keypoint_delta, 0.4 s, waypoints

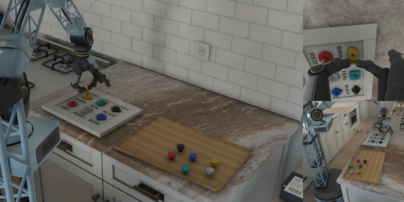R -288 938 1856, 4 100 3, 73 -5 69, 11, tips 0 -19 158, 30 106 171, 0 15 160, -30 106 170. Camera 1913, 1 47 88, 100 -2 0

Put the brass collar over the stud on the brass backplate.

R500513500507499508491500493t500502499i500500500m500496498r500500500
